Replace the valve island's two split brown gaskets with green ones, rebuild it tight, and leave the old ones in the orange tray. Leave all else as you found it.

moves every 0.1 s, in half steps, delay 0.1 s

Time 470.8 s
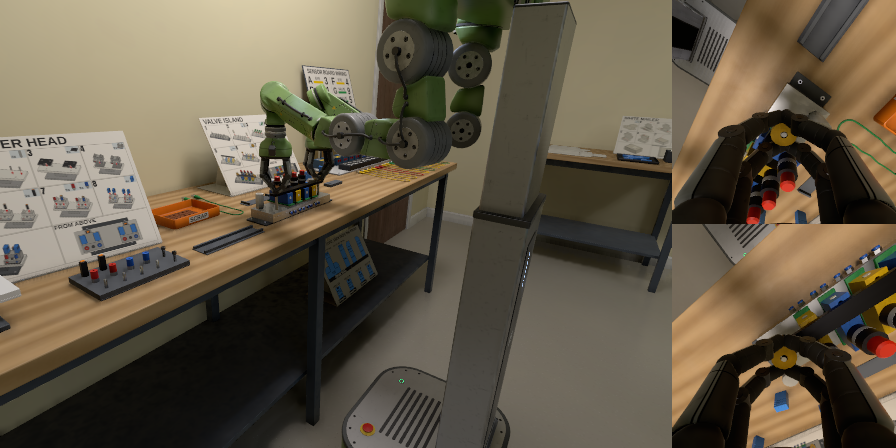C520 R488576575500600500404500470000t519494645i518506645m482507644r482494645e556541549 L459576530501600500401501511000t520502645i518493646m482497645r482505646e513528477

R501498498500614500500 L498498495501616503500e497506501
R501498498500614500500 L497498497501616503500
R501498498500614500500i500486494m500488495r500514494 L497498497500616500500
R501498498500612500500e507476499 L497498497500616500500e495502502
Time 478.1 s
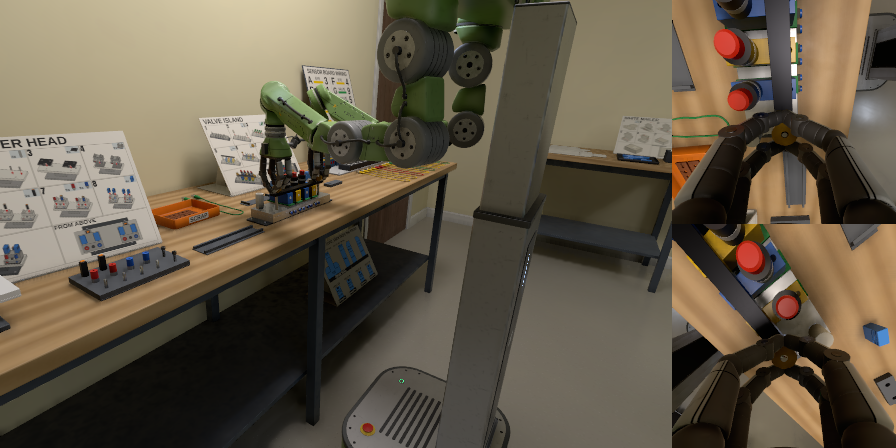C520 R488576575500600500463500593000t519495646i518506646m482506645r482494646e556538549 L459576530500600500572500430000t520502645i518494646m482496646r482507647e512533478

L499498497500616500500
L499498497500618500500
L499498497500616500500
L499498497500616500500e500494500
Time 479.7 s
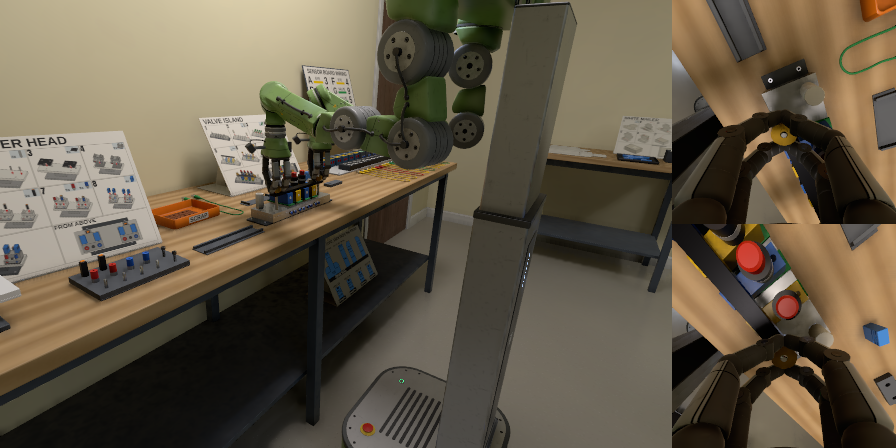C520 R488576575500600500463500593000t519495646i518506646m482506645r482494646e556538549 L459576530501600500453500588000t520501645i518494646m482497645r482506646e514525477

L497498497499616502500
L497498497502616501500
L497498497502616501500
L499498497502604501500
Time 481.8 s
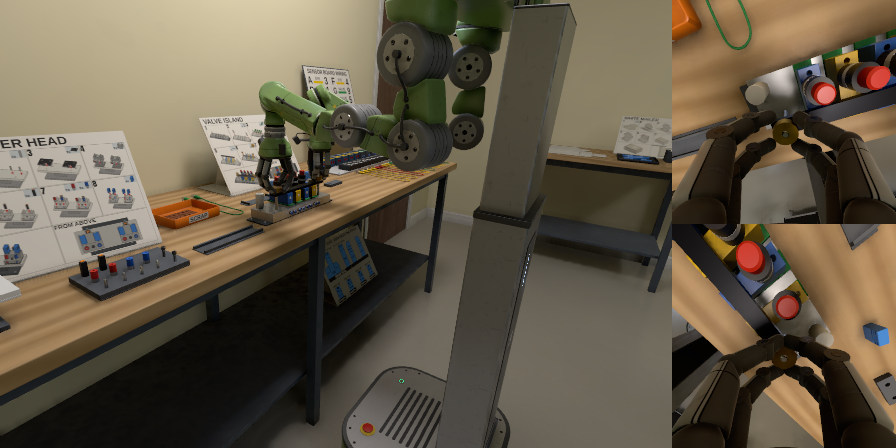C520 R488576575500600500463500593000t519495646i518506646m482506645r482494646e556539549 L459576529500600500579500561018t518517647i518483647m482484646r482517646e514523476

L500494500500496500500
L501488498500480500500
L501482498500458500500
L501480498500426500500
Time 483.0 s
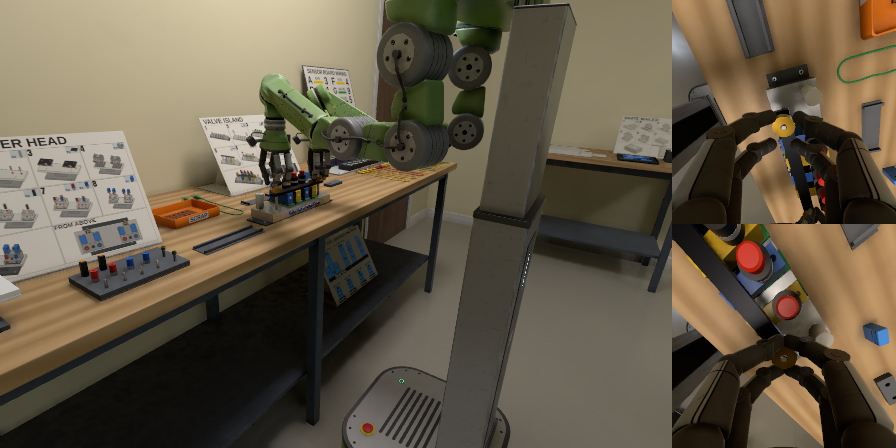C520 R488576575500600500463500593000t519495646i518506646m482506645r482494646e556539549 L459571529500600501434500575017t518516647i518483647m482484646r482516646e512531478

L502498501500382500500e500496500
L503498499500382500500
L501498498500382500500e497502501
L499500497500382500500e497496501
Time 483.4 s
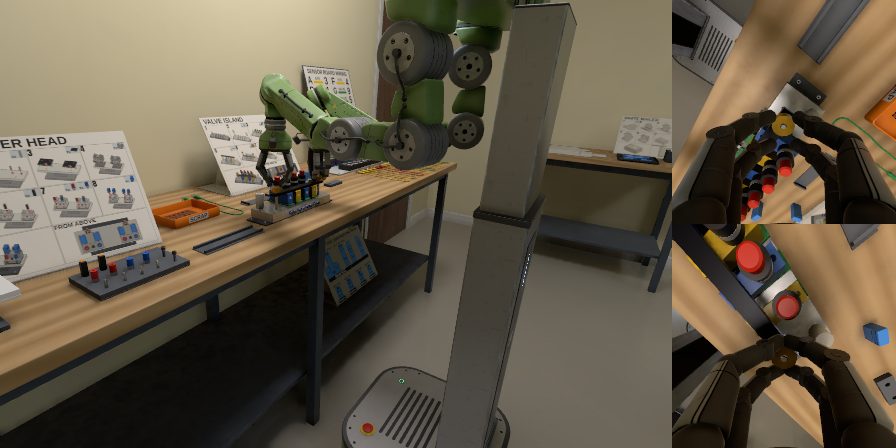C520 R488576575500600500463500593000t519495646i518506646m482506645r482494646e556538549 L459571529500600500401500486017t518516647i518483647m482484646r482516646e512531478

L499500497500382500500e497498501
L501500498500382500500e497502501
L501498498500382500500e499500502
L501498498500380500500e499498502
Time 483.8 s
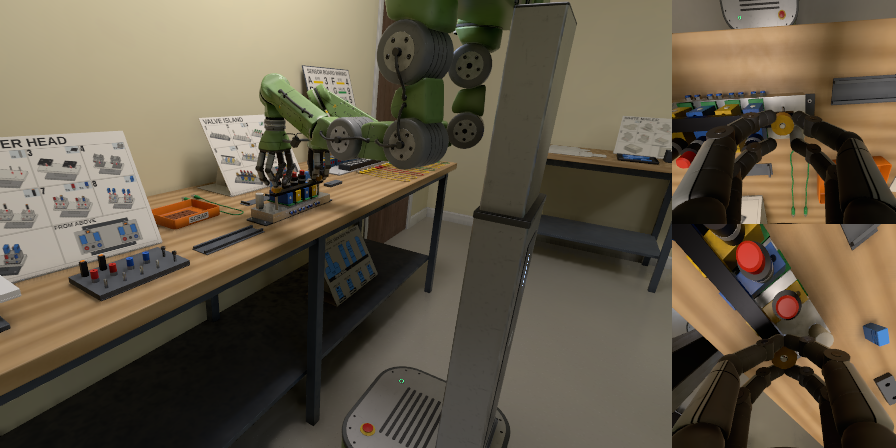C520 R488576575500600500463500593000t519495646i518506646m482506645r482494646e556538549 L459571529500600500448500415017t518516647i518483647m482484646r482516646e512531478

L501500498500382500500e500498500
L501500498500382500500e500500500
L501498498502382501500e500500500
L501498498502382501500e500500500
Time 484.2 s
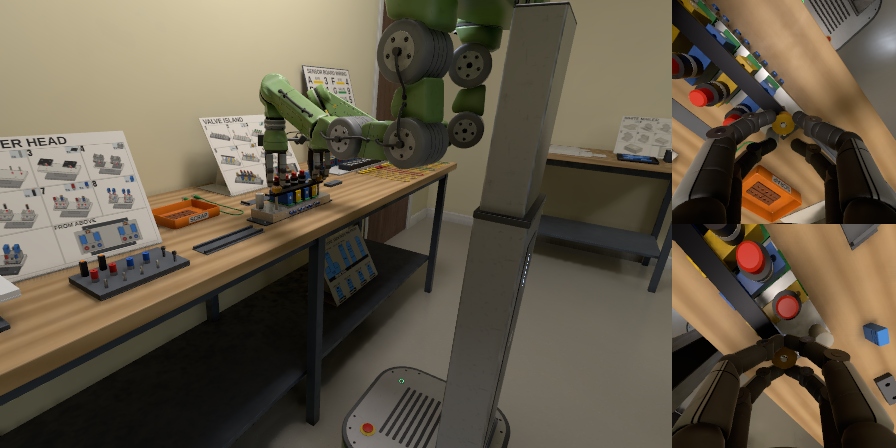C520 R488576575500600500463500593000t519495646i518506646m482506645r482494646e556538549 L459571529500600500533500406017t518516647i518483647m482484646r482516646e512530478

L501500498500380500500e497502501
L501502498500382500500e497504501
L500506500500386500500t500497500i500503500m500502500r500498500
L501514498500412500500t500495500i500505500m500504500r500496500
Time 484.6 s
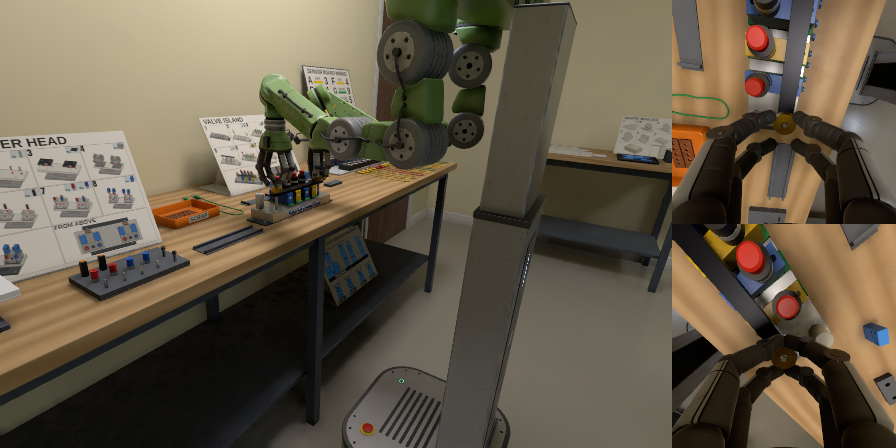C520 R488576575500600500463500593000t519495646i518506646m482506645r482494646e556538549 L459571529500600500590500456017t518516647i518483647m482484646r482516646e512531478

L501520498500442500500t500495500i500505500m500504500r500496500
L501518498502470501500t500495500i500505500m500505500r500496500
L501512498502490501500t500495500i500505500m500505500r500496500
L502508496t500495500i500505500m500505500r500496500
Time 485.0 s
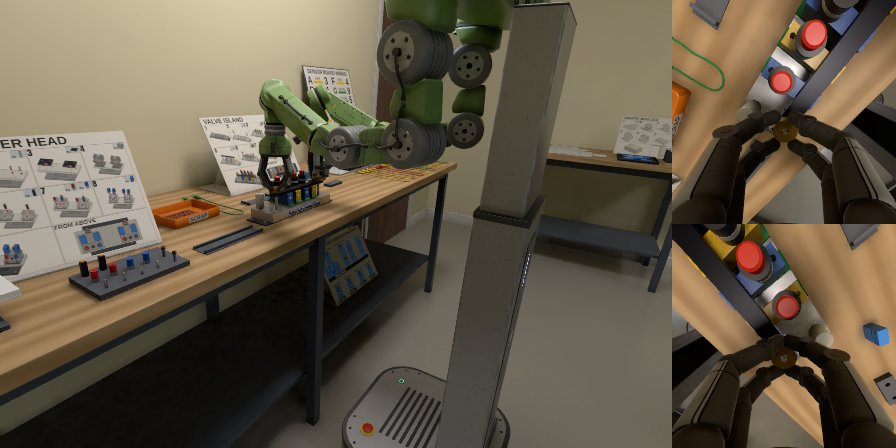C520 R488576575500600500463500593000t519495646i518506646m482506645r482494646e556538549 L459575530500600500600500503005t518511647i518489647m482489646r482512646e511536479

L501504498500504500500t500494500i500505500m500505500r500495500
L499502497500526500500i500505500m500505500r500495500
L499502497500554500500r500495500
L499502497500584500500t500494498i500507498m500505498r500494498
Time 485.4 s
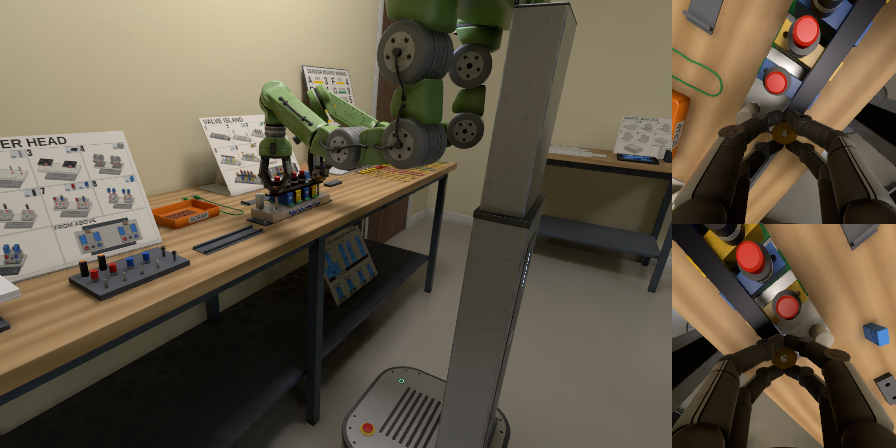C520 R488576575500600500463500593000t519495646i518506646m482506645r482494646e556538549 L459575529500600500599500490000t519507648i518492648m482493647r482509648e512536479

L502502496500606500500t499492496i500512495m500509496r500489495
L502502496500616500500t499489495i500515493m500513494r500486493
L499502497500616500500t499487493i500520489m500517491r500481490
L499500497500618500500t499488494i500520490r500482491
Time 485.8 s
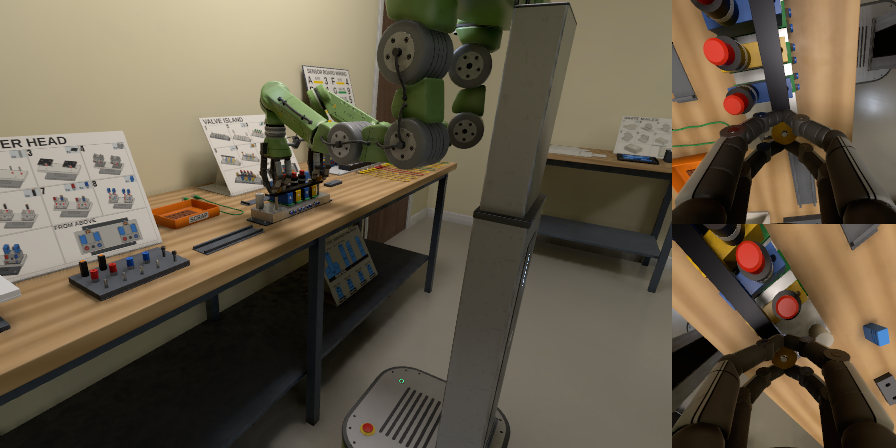C520 R488576575500600500463500593000t519495646i518506646m482506645r482494646e556538549 L459576530500600500564500423000t520503646i518493647m482495646r482508647e512533478

L500500496500616500500
L500500496500616500500
L500500496500618500500
L498498495500616500500e501496498
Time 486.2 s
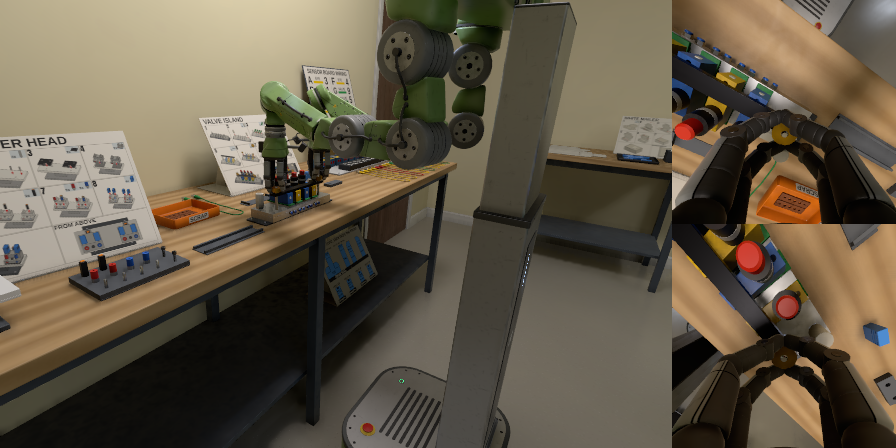C520 R488576575500600500463500593000t519495646i518506646m482506645r482494646e556538549 L459576530500600500484500401000t520500645i518494647m482496646r482508647e513529477

L498500495500616500500e497506501
L497500497500616500500
L497498497500618500500
L497498497502618501500
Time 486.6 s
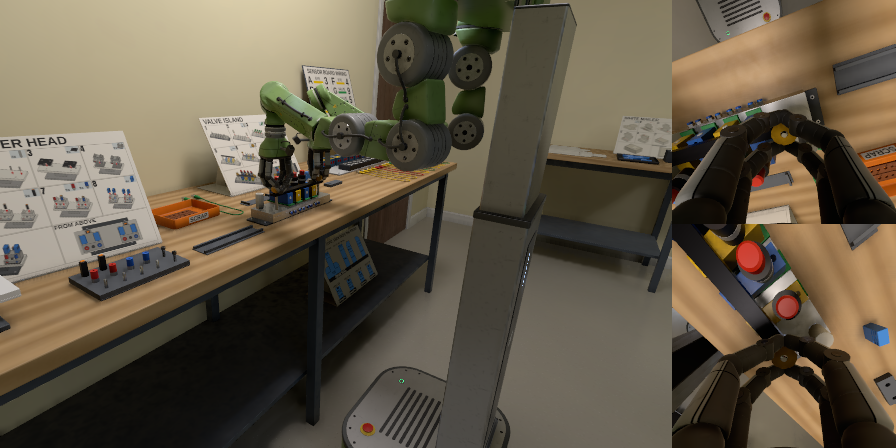C520 R488576575500600500463500593000t519495646i518506646m482506645r482494646e556539549 L459576530501600500414501448000t520500645i518494647m482497645r482506646e513529477

L497498497501616503500
L497498497501616503500
L497498497500618500500
L497498497500616500500
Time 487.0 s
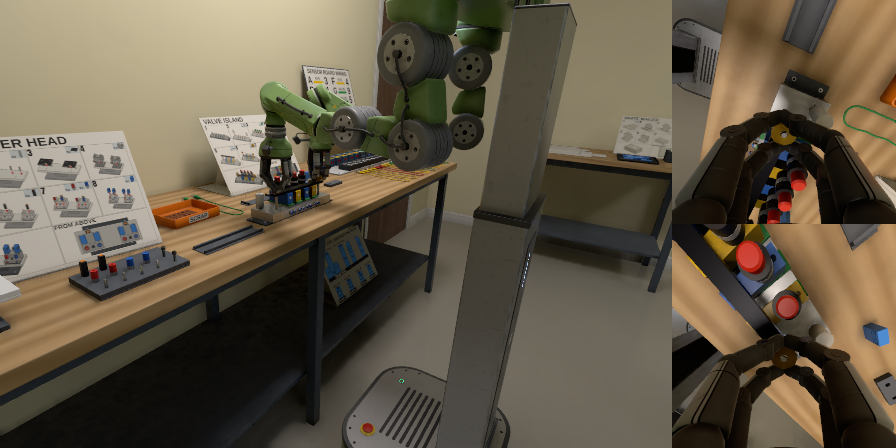C520 R488576575500600500463500593000t519495646i518506646m482506645r482494646e556539549 L459576529500600500405500532000t520500645i518494647m482497646r482506646e514525477

L497498497501616503500
L497498497501618503500
L497498497500616500500
L497498497500618500500
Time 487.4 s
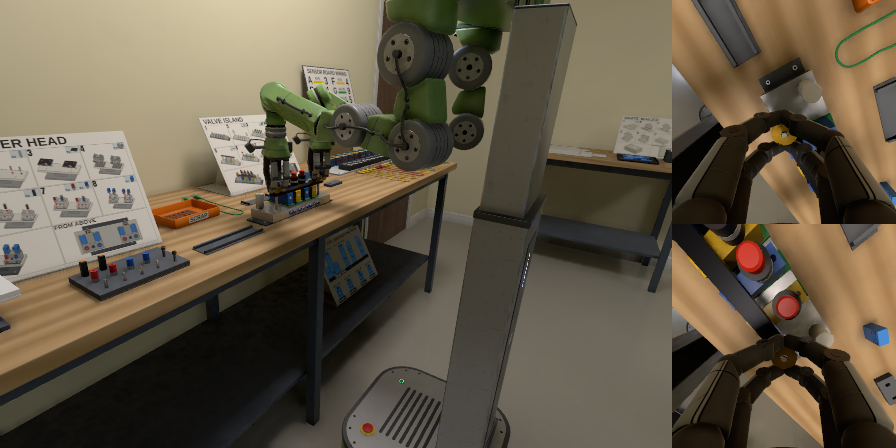C520 R488576575500600500463500593000t519495646i518506646m482506645r482494646e556539549 L459576529500600500463500593000t520500645i518494647m482497645r482506646e514523476

L497498497502616501500
L499498497502616501500
L498498499500614500500
L498498499500596500500
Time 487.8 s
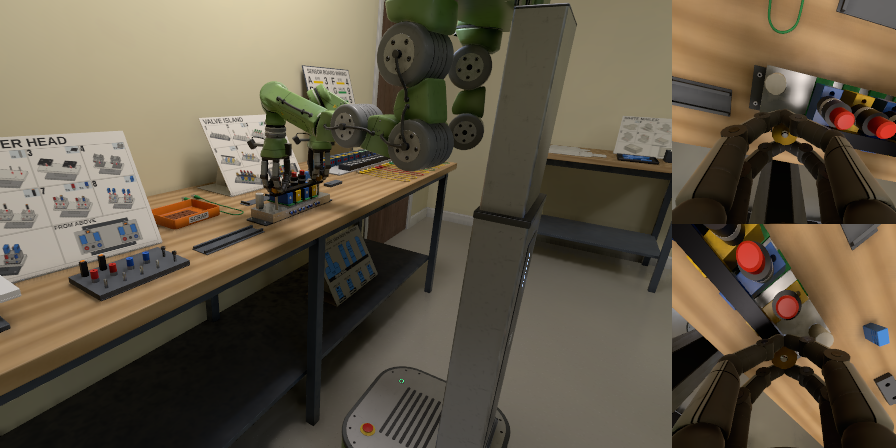C520 R488576575500600500463500593000t519495646i518506646m482506645r482494646e556539549 L459576529500600500546500589000t520500645i518495647m482497645r482507646e514523476

L498498499500570500500
L499498497500538500500
hold
Lt498493496i500515492m500512494r500485493
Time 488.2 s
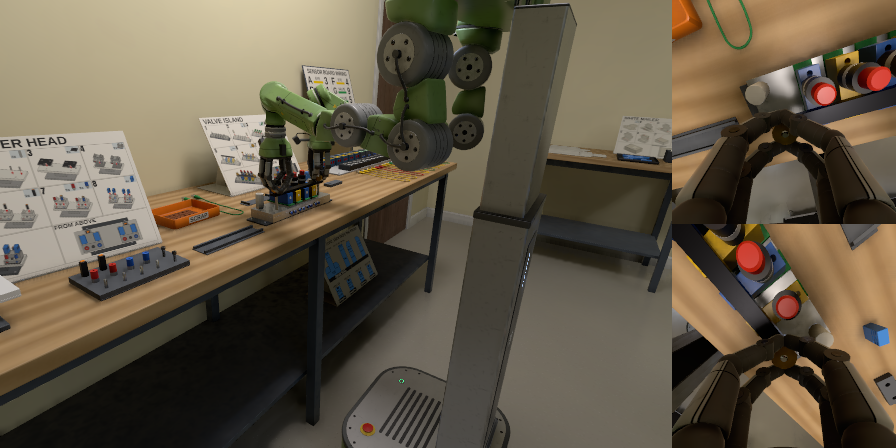C520 R488576575500600500463500593000t519495646i518506646m482506645r482494646e556539549 L459576529500600500579500561000t520501645i518495647m482498645r482507646e514523476

Li500516492
Rt500512494i500482491m500484492r500518491 Lt499492496i500517491m500513493r500484492
Rt500514493i500479489m500482490r500520489 Lt499497498i500510494m500507496r500489495e497508501
Rm500481490r500521488 Lt499507500i500498498m500495499r500500498
Lt499514501i500490500m500488501r500508500
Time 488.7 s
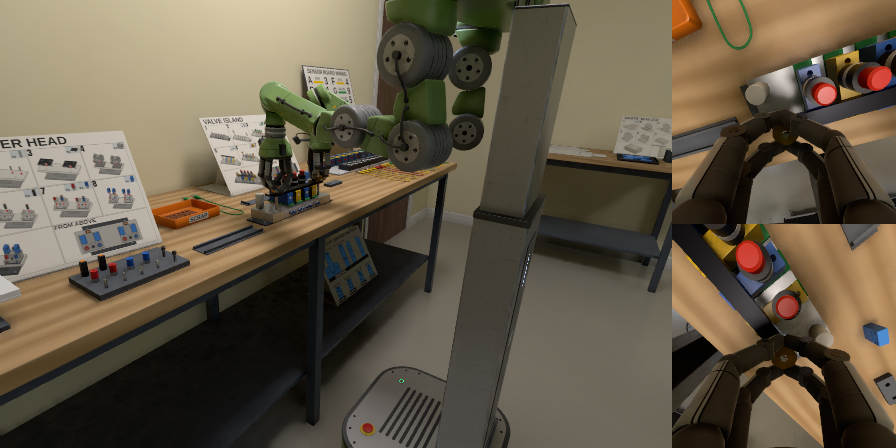C520 R488576575500600500463500593000t519495646i518506646m482506645r482494646e556539549 L459576529500600500579500561000t521501645i518495646m482497645r482508647e514524476

Lt498515502i500489501m500487502r500508500
Lt498512502i500489501m500487502r500508501
Lt499505501i500495500m500493501
Lt499500500i500499500m500499500r500501500
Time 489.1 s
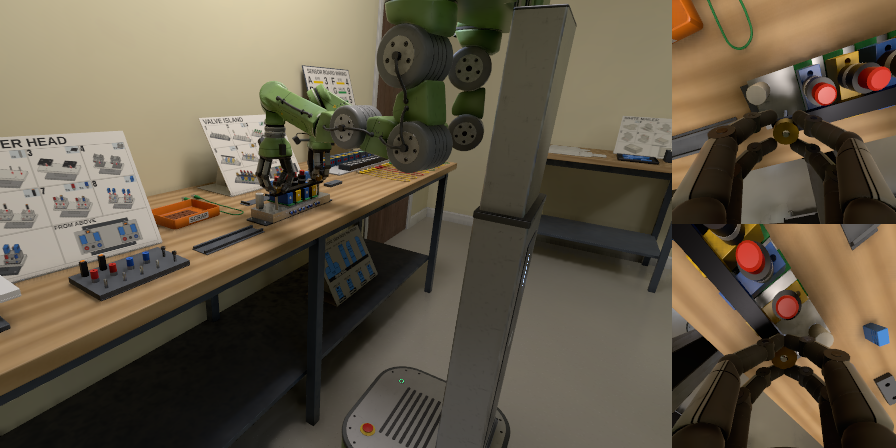C520 R488576575500600500463500593000t519495646i518506646m482506645r482494646e556539549 L458576529500600500579500561018t518518647i518483647m482483647r482516647e514524477

Lt500498500i500501500
Rt499508495i500486492m500488494r500514492 Lm500502500r500499500
Rt499497499i500499498m500500499r500500498 L501498498
R499498497t499490501i500509501m500509502r500491501
Rt499490501i500511501m500510502r500490501
Rt500491502i500511502m500511503r500490502
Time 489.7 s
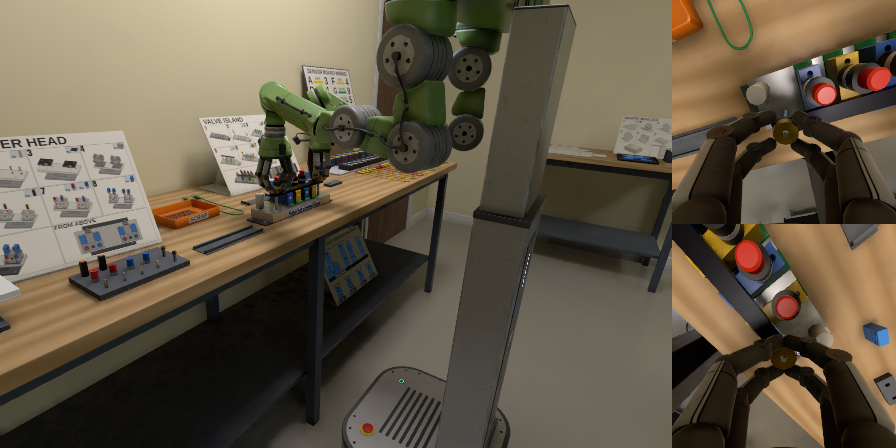C520 R488576575500600500463500593001t519491645i518508645m482507645r482491645e556539549 L458576529500600500579500561017t518516647i518484647m482484647r482516647e514524477

Rt500496501i500505501m500508502
Rt500499500i500501500m500504500r500499500
Rt500501500i500499500m500499500
L503496499
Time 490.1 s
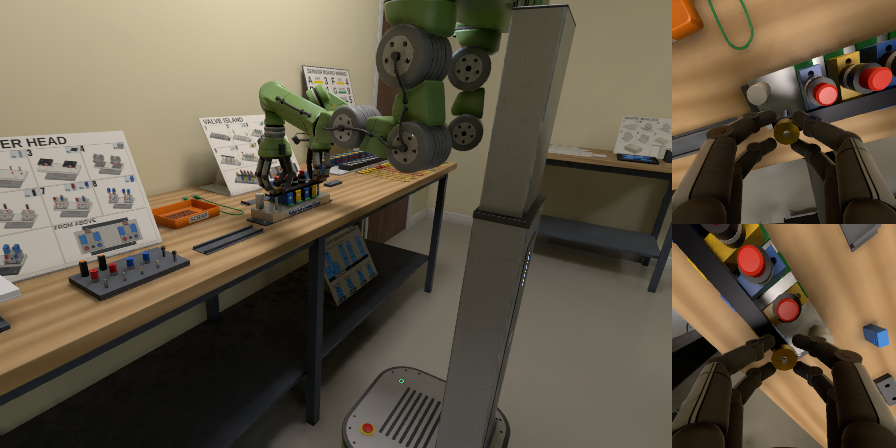C520 R488576575500600500463500593018t518483647i518517647m482519647r482482647e556539549 L458576529500600500579500561017t518516647i518484647m482484647r482516647e514524477

R503498499t500501500m500498500r500501500 L503494499500498500500
R503496499 L503488499500482500500
R503492499500496500500 L502482501502460501500
R503486499500480500500 L502478501502428501500
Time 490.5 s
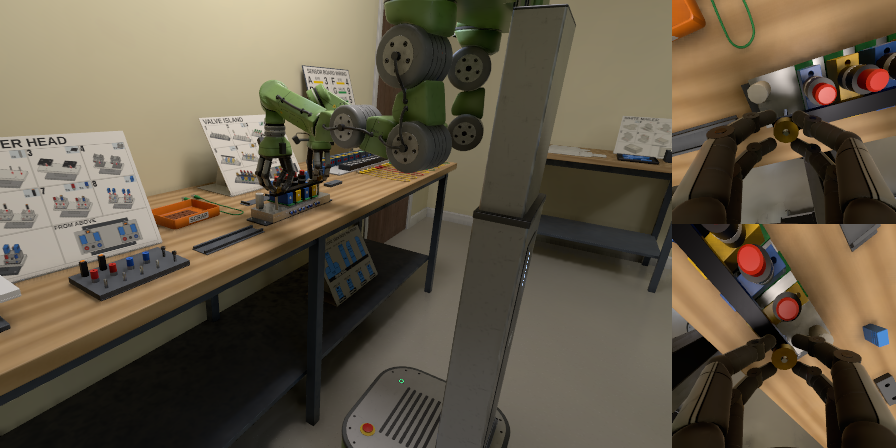C520 R488576575500600500463500593016t518484647i518516647m482517647r482484647e556539549 L458575529500600499576500565017t518516647i518484647m482484647r482516647e514524477

R503482499500460500500 L501482498500402500500
R501480498500428500500 L501488498500390500500
R501482498500400500500 L503496499500388500500
R503488499500388500500 L503498499500388500500
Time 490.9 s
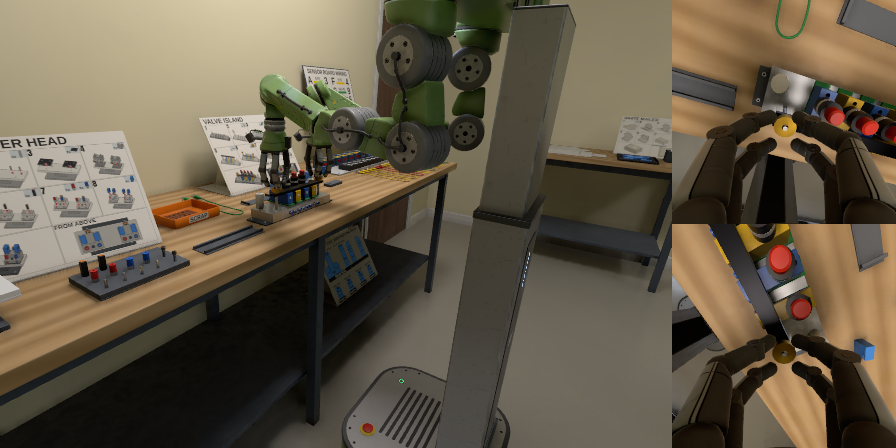C520 R488573575500600500444500583016t518484647i518516647m482517647r482484647e556535549 L458571529500600500530500595017t518516647i518484647m482484647r482516647e513526477

R503494499500386500500e508464497 L503498499500388500500e490530509
R503498499500386500500 L503498499500386500500e492524510
R503498499500386500500e503488499 L503500499500386500500e494506504
R503498499499386502500 L501500498500388500500e497498503
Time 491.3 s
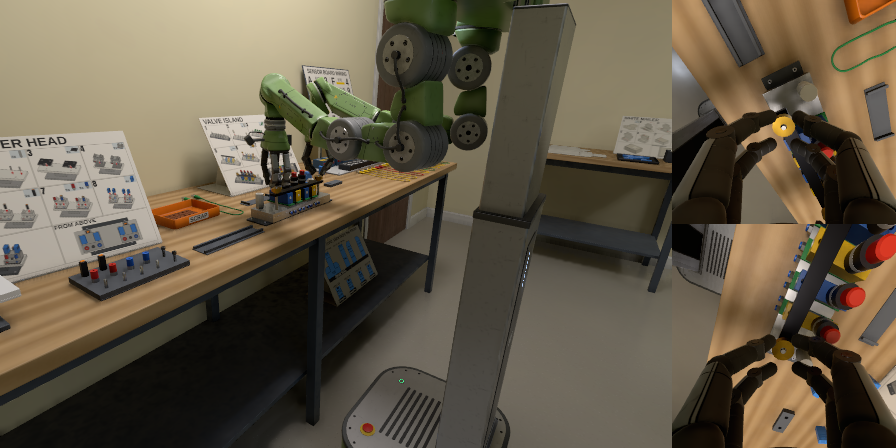C520 R488571574500600500400500504016t518484647i518516647m482517647r482484647e558528548 L458571529500600500440500580017t518516647i518484647m482484647r482516647e512531478

R501500498500384500500e497502501 L501500498500388500500e497500503
R500498500500386500500e495504502 L503498499500388500500e497500503
R503500499500386500500e497504501 L503500499500386500500e497500501
R503496499500386500500e497500501 L501498498500386500500e497498501
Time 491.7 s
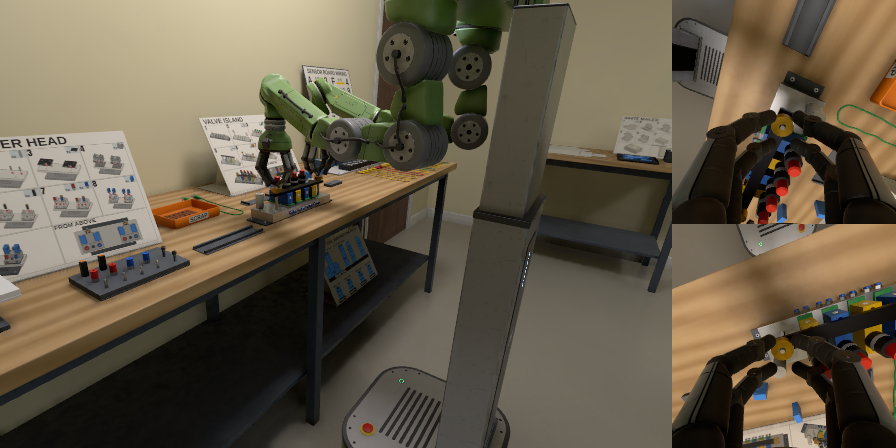C520 R488571574500600500431500427016t518484647i518516647m482517647r482484647e558528548 L459571529500600500400500509017t518516647i518484647m482484647r482516647e512531478

R503498499502384501500 L501498498500388500500e497500503
R501498498502384501500e497498501 L503498499500388500500e497500501
R501500498500386500500e495506502 L503498499500386500500e497498501
R503500499500386500500e495508502 L503500499500386500500e497498501
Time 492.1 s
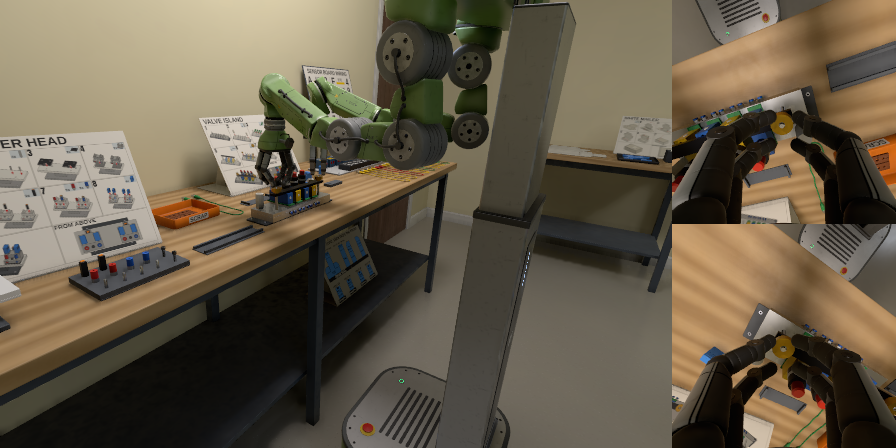C520 R488571575500600500510500400016t518484647i518516647m482517647r482484647e558527548 L458571529500600500427500432017t518516647i518484647m482484647r482516647e512531478

R502498501500384500500 L500498500500386500500e497500503
R503498499500384500500e497498501 L501498498500388500500e497502501
R503498499500384500500e497506501 L501498498502386501500e498500499
R501498498502386501500e497506501 L503500499502386501500e500500500
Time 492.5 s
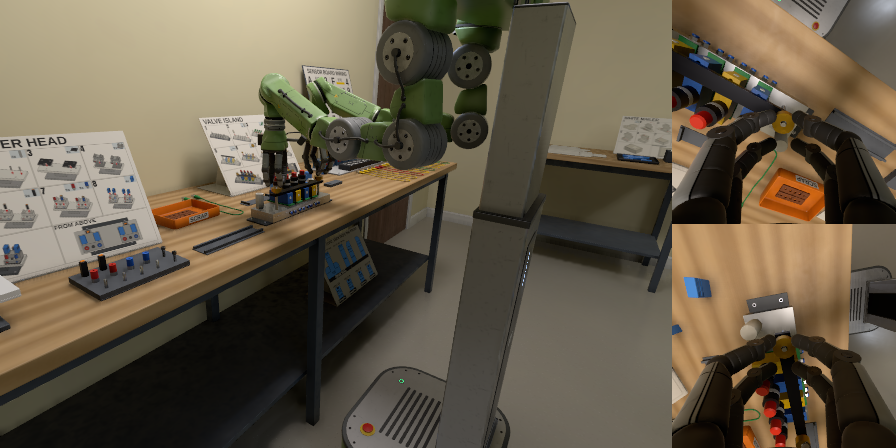C520 R488571575500600500582500442016t518484647i518516647m482517647r482484647e558527548 L458571529500600500503500400017t518516647i518484647m482484647r482516647e512531479

R501498498502386501500e497500501 L503498499500388500500e499500502
R503502499500384500500e500500500 L503502499500388500500e497502501
R503506499500390500500t500503500i500497500m500496500r500503500e499504502 L503504499500392500500t500497500i500503500m500503500r500497500e499502502
R503514499500414500500t500506500i500495500m500494500r500505500 L503512499500414500500t500494500i500505500m500505500r500495500
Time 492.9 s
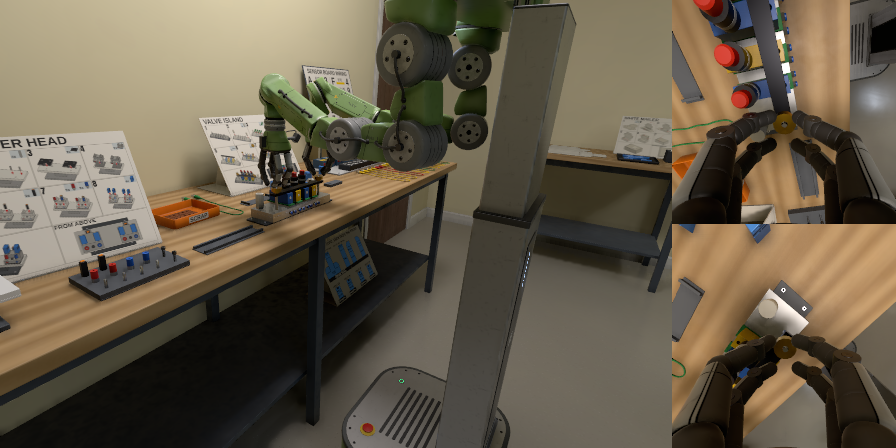C520 R488571575500600500597500524016t518484647i518516647m482517647r482484647e558528548 L458571529500600500576500436017t518516647i518484647m482484647r482516647e512531478

R503520499500442500500i500495500m500494500r500505500 L503520499500442500500i500505500m500505500r500495500
R503518499499472502500t500506500i500495500m500494500r500505500 L501518498500472500500t500494500i500505500m500506500r500495500
R503512499499492502500t500506500i500495500m500498500r500505500 L501512498t500494500i500505500m500506500r500494500
R501508498t500501500i500500499m500499499r500506500 L502510496t500494500i500505500m500501500r500499500
